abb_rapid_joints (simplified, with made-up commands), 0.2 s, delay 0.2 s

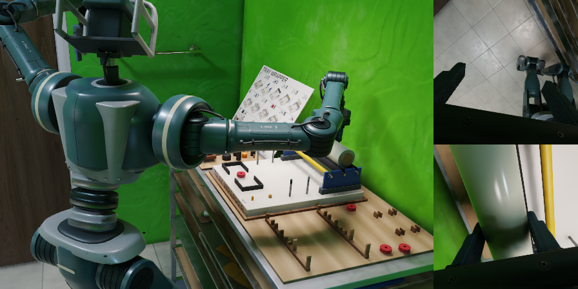R joints 85 58 -69 73 -98 105 143, 515 -438 131, 0 0 -100, -76 65 0, 57. L joints 2 133 11 94 135 -97 10, 357 412 328, 0 0 -100, 0 -100 0, 110. Torso joints 356. Base. Camera -768 -771 640, 80 46 -37, 51 -86 3
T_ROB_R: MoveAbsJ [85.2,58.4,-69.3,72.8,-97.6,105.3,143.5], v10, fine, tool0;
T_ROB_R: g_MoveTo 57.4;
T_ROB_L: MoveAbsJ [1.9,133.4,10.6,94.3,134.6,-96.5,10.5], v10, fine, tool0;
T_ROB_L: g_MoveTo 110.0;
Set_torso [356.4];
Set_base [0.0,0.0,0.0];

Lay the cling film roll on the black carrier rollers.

T_ROB_R: g_MoveTo 71.6;
